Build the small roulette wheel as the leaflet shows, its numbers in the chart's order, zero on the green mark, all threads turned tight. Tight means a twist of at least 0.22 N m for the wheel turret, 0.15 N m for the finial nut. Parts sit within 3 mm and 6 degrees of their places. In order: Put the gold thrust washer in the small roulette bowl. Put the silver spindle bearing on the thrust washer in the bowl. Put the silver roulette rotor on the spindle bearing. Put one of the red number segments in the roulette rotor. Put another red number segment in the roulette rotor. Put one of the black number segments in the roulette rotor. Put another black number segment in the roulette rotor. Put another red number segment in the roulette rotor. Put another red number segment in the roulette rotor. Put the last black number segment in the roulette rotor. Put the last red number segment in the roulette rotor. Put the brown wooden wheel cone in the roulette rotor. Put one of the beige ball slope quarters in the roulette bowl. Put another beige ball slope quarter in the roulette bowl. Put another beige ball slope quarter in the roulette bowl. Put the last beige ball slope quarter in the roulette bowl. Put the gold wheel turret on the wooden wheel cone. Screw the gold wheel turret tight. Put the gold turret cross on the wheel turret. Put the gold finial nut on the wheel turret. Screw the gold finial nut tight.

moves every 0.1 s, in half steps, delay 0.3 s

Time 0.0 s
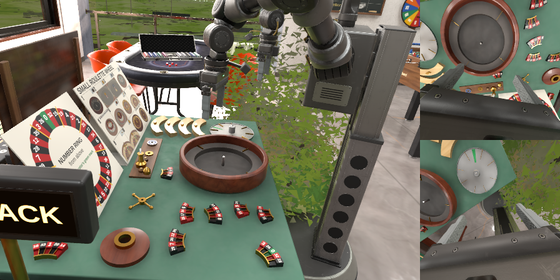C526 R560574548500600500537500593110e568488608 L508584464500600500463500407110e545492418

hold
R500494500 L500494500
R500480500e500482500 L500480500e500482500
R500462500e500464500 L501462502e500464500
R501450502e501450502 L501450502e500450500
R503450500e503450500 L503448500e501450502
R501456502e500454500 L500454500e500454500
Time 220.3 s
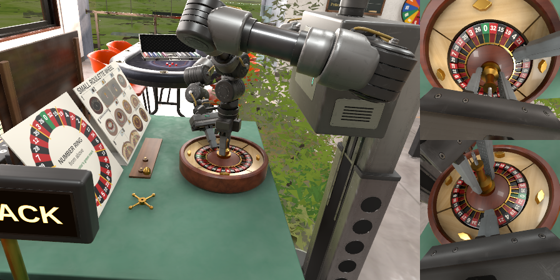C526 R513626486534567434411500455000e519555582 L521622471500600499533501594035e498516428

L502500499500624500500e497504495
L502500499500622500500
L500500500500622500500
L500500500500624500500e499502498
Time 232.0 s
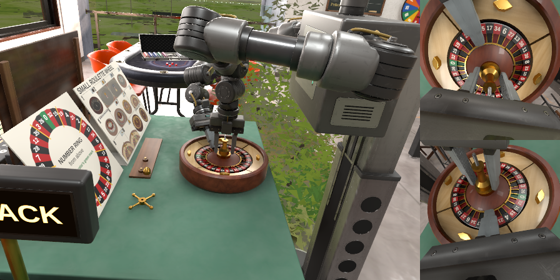C526 R513627486534567434411500455000e519555582 L521622471500600500600500493044e496523425

L500500500500378500500
L500500500500376500500e498510497
L500504500500376500500e498496501
L500500500500376500500
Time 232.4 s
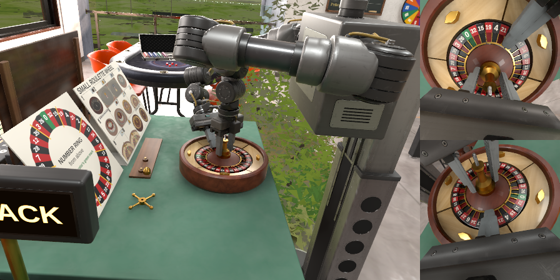C526 R513627486534567434411500455000e519555582 L521623471500600500572500570044e495527424

L498500501500376500500e498504497
L500500500500376500500e503500500
L500500500500376500500e500488503
L500498500500376500500
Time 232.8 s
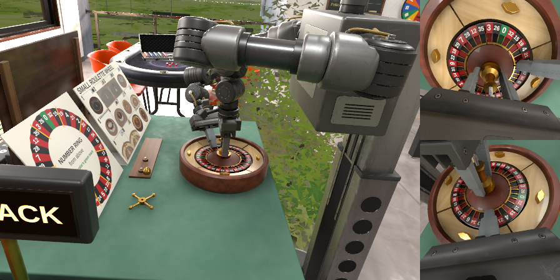C526 R513627486534567434411500455000e519554582 L521622471500600500485500599044e495527423

L500500500500376500500
Re498502501 L500502500500390500500e500504500
L500500500500412500500e501482504
L500498500500442500500
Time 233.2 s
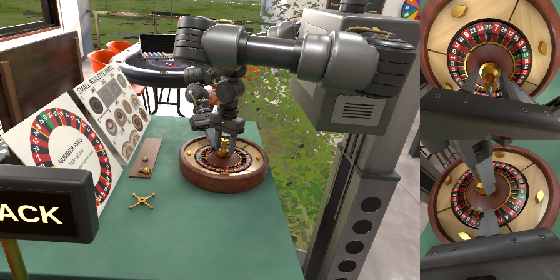C526 R513626486534567434411500455000e519554582 L521622471500600500422500563044e495527423

L500498500500472500500
L500500500
hold
hold
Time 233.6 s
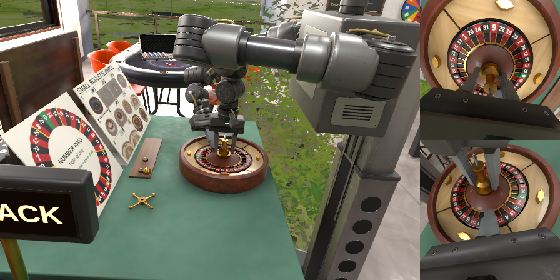C526 R513627486534567434411500455000e519554582 L521622471500600500400500503044e495526424

L500500500500500500460
L500500500500500500460
L500500500500500500460
L500500500500500500464
hold
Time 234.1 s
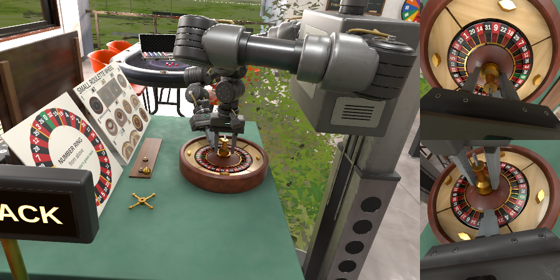C526 R513627486534567434411500455000e519554582 L521622471500600500400500502044e495527424

hold
L501500502500526500500
L501500502500570500500
L501500502500608500500
L501500502500622500500e505476511
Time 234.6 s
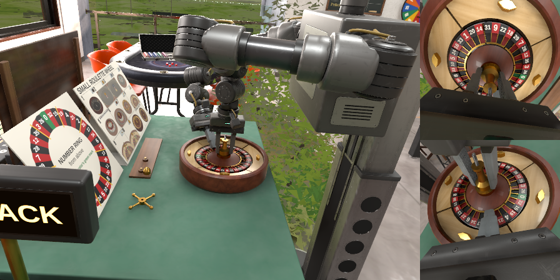C526 R513627486534567434411500455000e519554582 L521622471500600500400500502035e495527423

L500500500500626500500
L500500500500624500500
L500500500500626503500
L500500500500626503500e508474514
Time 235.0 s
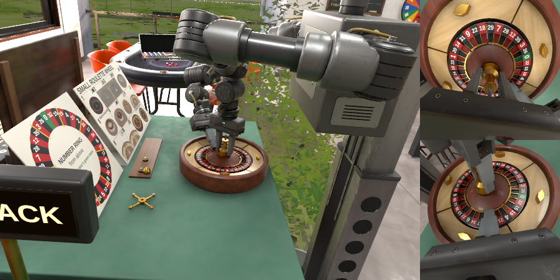C526 R513627486534567434411500455000e519554582 L521622471500600500420500559035e496524425

L500500500500624500500
L500500500500626500500
L500500500500626500500
L500500500500626500500e499500498
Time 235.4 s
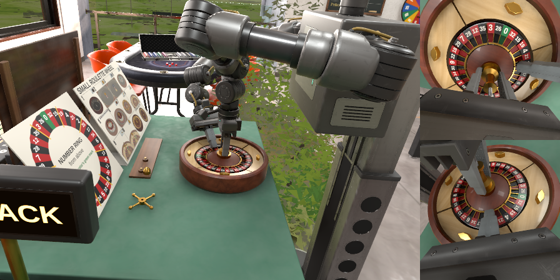C526 R513626486534567434411500455000e519554582 L521623471500600500491500600035e497520427

L500500500500624500500
L500500500500624500500
L500500500500612500500e497504495
L500500500500592500500
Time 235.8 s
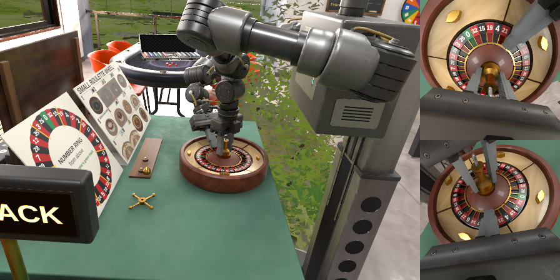C526 R513626486534567434411500455000e519554582 L521623471500600500569500572035e498517428

L500500500500574500500
L500502500500570500500
L500500500500568500500
L500500500500568500500e499502498
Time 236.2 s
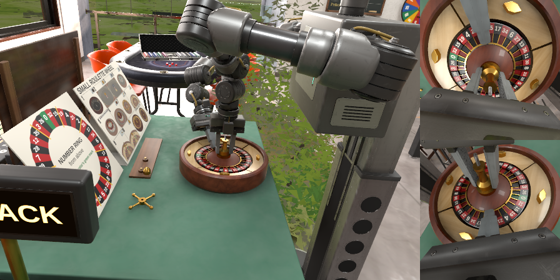C526 R513627487534567434411501454000e519554582 L521623471500600500600500501035e497518428

L500500500500568500500e495512493
L500500497499570498500
L500502497499556498500
L500502500500532500500
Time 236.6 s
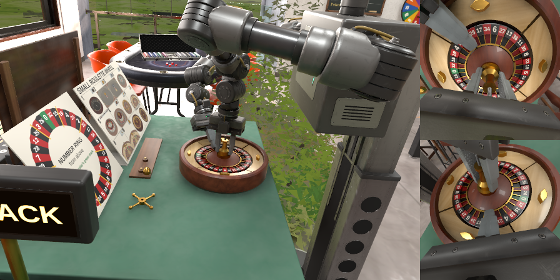C526 R514627487535567434411501454000e519554582 L521623472499600500591501458035e498517428

hold
hold
L500502500501504502512
hold
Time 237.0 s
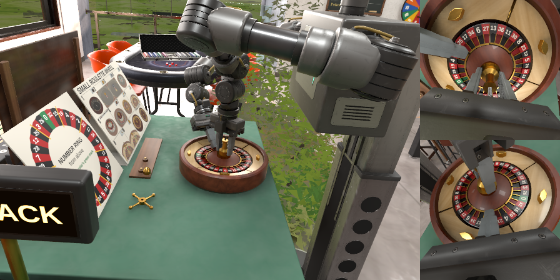C526 R514626487535567434411501454000e519554582 L521623471500600499575499434036e497517428

hold
L498500501500500500500
hold
hold
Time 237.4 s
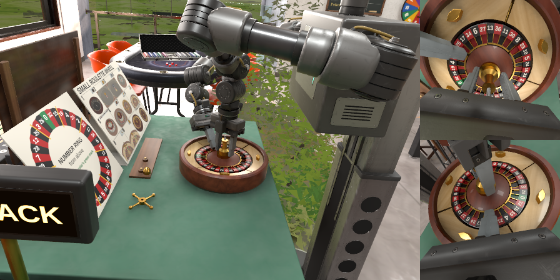C526 R513627486534567434411500454000e519554582 L521623471500600500574500432048e498517428

hold
L499492498500500500494
L499482498
L499470498
L494464495500498500500
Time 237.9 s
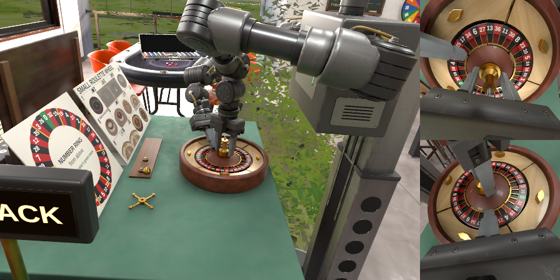C526 R513627486534567434411500455000e519554582 L521623472500600500574500433048e498517428

L480466482500492500500
L462476468502484499500
L440492450502476499500
L424502434500470500500
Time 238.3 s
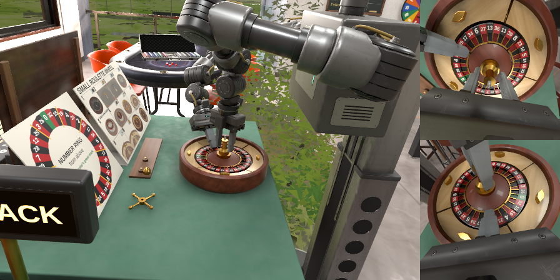C526 R513627486534567434411500455000e519554582 L520618471500600500574500433042e498513427

L408512423500464500500
L401518416500462500500
L396522410500460500500
L395522408500458500500e496514415
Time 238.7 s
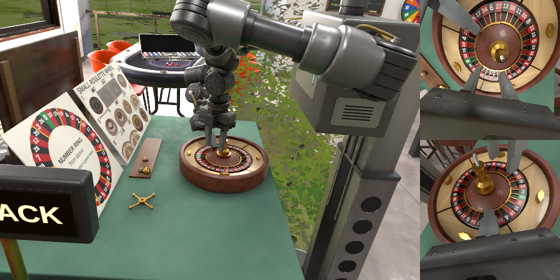C526 R513627486534567434411500455000e519554582 L510615462500600500583500444042e495511414

L396522412500458500500
L396522412498460501500
L405522418498462501500
L415520426498466501500
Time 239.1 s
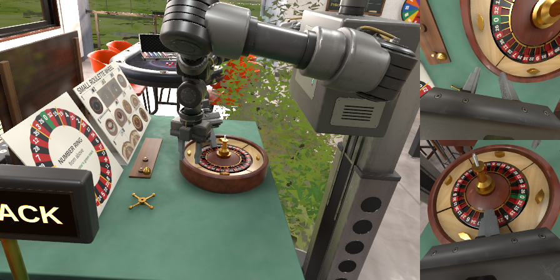C526 R513627486534567434411500455000e519554582 L490619445500600500595500469042e492514395

L430516440501472502500
L445512453501478502500
L462514468500484500500
L476518480498490501500
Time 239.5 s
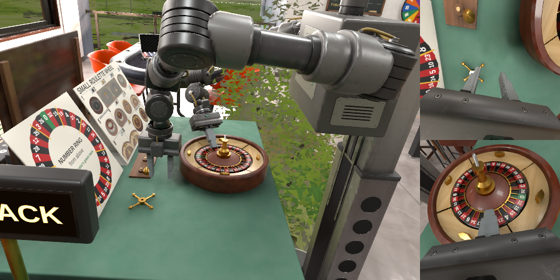C526 R513627486534567434411500455000e519554582 L471623429501600500600499495042e493518384

L489518491
L496514498
hold
hold
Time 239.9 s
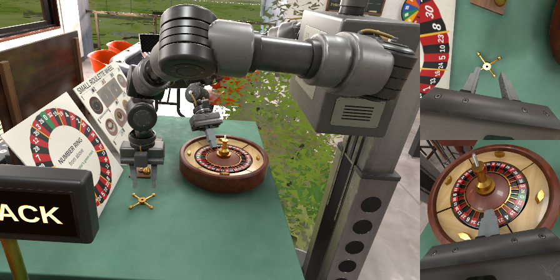C526 R513627486534567434411500455000e519554582 L462626421500600500600500507042e493521381

hold
hold
hold
L498506501
L498514501
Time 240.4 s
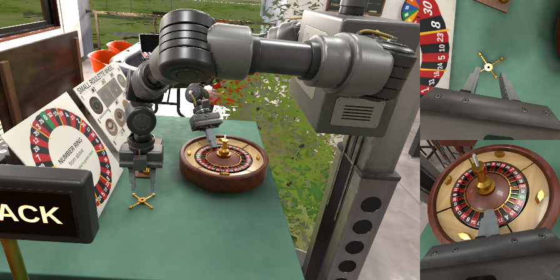C526 R513627486534567434411500455000e519554582 L462628421500600500600500507042e493523381

L497528500
L496538498
L496542498
Re501500502 L497538500e500540500
L498526501e499534498
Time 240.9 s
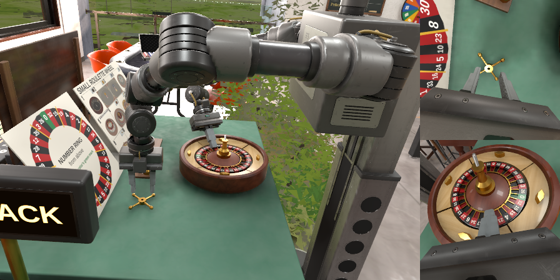C526 R513627486534567434411500455000e519554582 L461631421500600500600500507042e492525382

L500518500
hold
hold
hold
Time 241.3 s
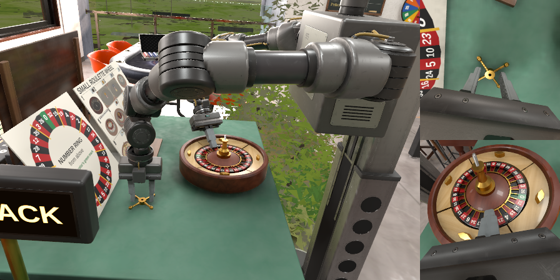C526 R513627486534567434411500455000e519554582 L461638421500600500600500507042e492532382

L500500500
hold
L500500500500500500460
L500500500500500500460
L500500500500500500460
L500500500500500500461
hold
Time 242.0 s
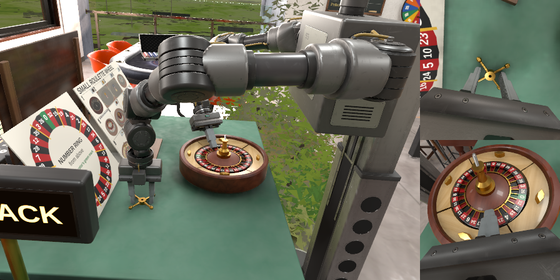C526 R513627486534567434411500455000e519554582 L461639421500600500600500507042e492533382

hold
L500496500
L500488500
L501476502
L501464502
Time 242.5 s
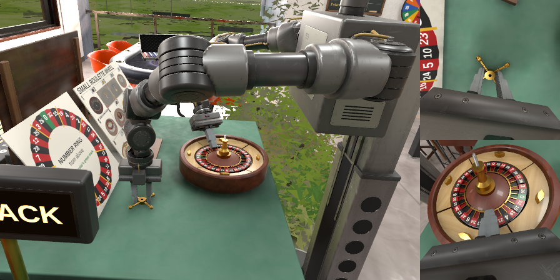C526 R513627486534567434411500455000e519554582 L461639421500600500600500507026e492533382

L511454509500498500500
L524450520500492500500
L543448536500486500500
L560446550500480497500
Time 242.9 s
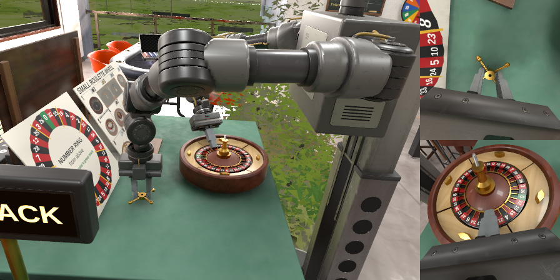C526 R513627486534567434411500455000e519554582 L461635421500600500600500507026e492530381

L575446564500476497500
L584448573500474500500
L590450578500472500500
L593452579500470500500
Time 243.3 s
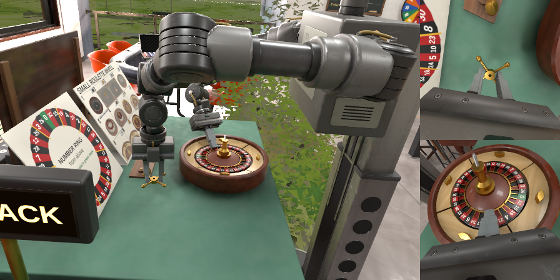C526 R513627486534567434411500455000e519554582 L470624429500600500598500518026e493523381

L592452577499470498500e499470560
L593452579499470498500e502468575
L591452580500470497500e509454585
L591452580502470499500e515448590
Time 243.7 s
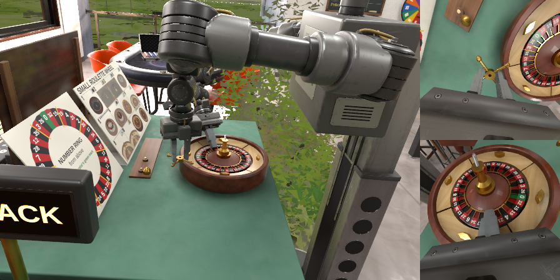C526 R513627486534567434411500455000e519554582 L488614444499600500593501536026e492519388

L587454573500470500500e517452586
L578460565500474500500e517468576
L567466556500478497500e518480566
L551474544502482499500e517482552
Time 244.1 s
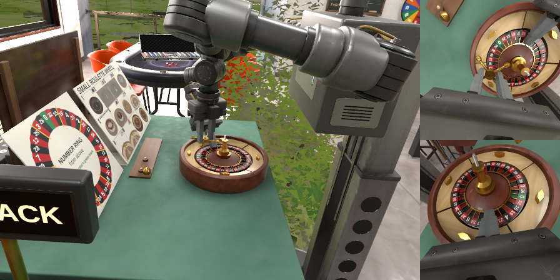C526 R513627486534567434411500455000e519554582 L506604459500600500584500554026e494510403

L538482532500488500500e512488538
L525488521500492500500
L514496512
L506506505
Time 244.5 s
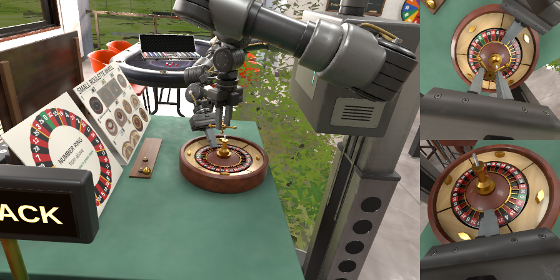C526 R513627486534567434411500455000e519554582 L518598469500600500575500566026e497505417

L501512502
L499514498
L499510498
L500506500
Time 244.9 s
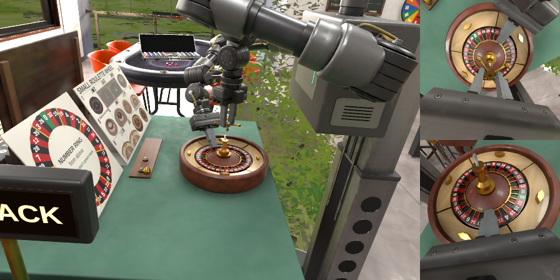C526 R513627486534567434411500455000e519554582 L521598472500600500574500567026e498504421

hold
hold
hold
L499508498500498500500
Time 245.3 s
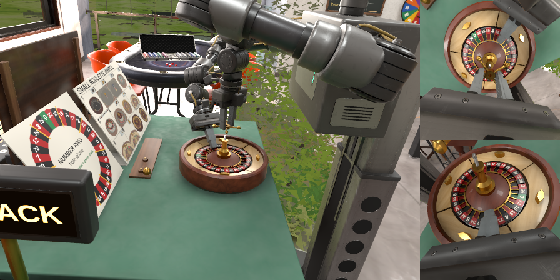C526 R513627486534567434411500455000e519554582 L521600472500600500574500567026e498506421

L499516498
L499526498
L498528501
L498524501
L500516500
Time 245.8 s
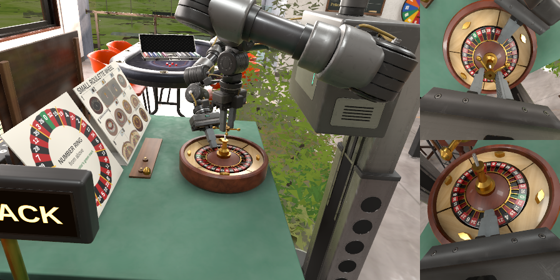C526 R513627486534567434411500455000e519554582 L521602471500600500573500568026e497507421

L500510500
L500508500
L500506500
hold
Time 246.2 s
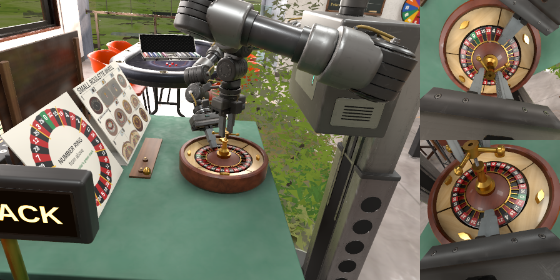C526 R513627486534567434411500455000e519554582 L520606471500600500573500568026e497511422

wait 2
L500502500
L500508500
L500512500
L500512500
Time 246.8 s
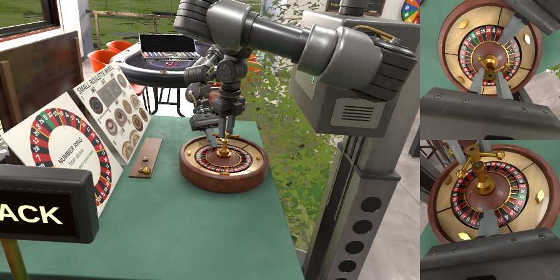C526 R513627486534567434411500455000e519554582 L521607471500600500573500568026e497512422

L500510500
L500508500
hold
L500502500
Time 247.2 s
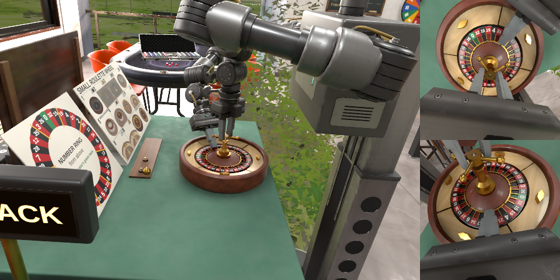C526 R513627486534567434411500455000e519554582 L521609471500600500573500568026e496514422

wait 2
L500500500500498500513
hold
L500500500500500500500
hold
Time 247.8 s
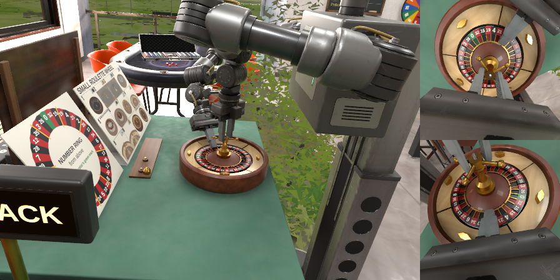C526 R513627486534567434411500455000e519554582 L521610471500600500573500568026e496515423

hold
hold
hold
hold
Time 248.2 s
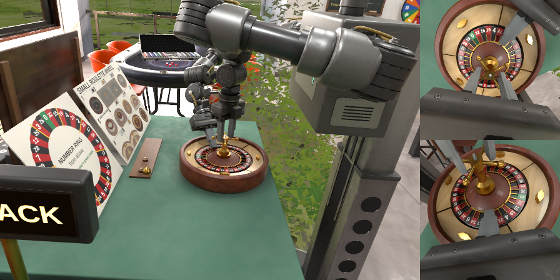C526 R513627486534567434411500455000e519554582 L521610471500600500573500568039e496515423

L500494500500500500505
L500484500
L499468498
L494456499500498500500
L482456496500494500500
L464466491500490500500
R500500500500498500500 L441484486500486500500
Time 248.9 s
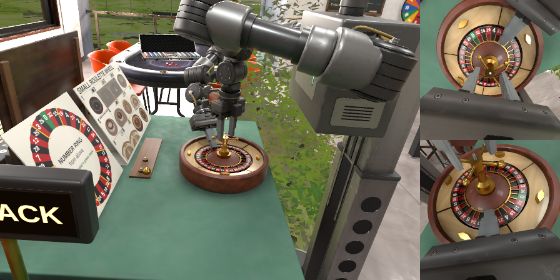C526 R513627486534567434411500455000e519554582 L521607471500600500573500568044e496512422

R497500500 L423504481500482500500
L404524475500476500500e488514459
R497500500500498500500 L393536473500472500500
L387544473500470500500
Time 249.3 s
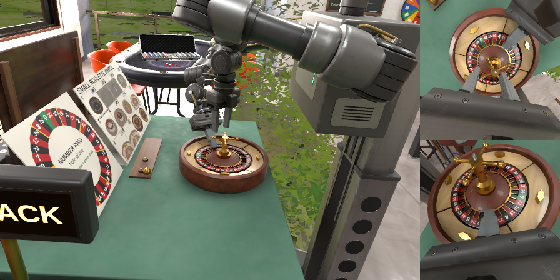C526 R513627486534567434411500455000e519554582 L516600470500600500570500572044e496507417

L384550472500468500500
L386552471501470502500
L387550473501470502500
L395546474501474502500
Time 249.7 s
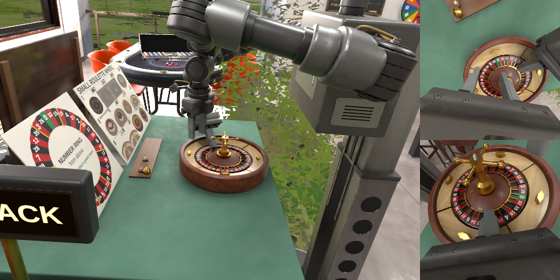C526 R513626486535567434412500453000e519554581 L497605466500600500557500582044e494512410

L411540478500478500500
L427532483500482503500
L442526487500484503500
L460524492500488503500
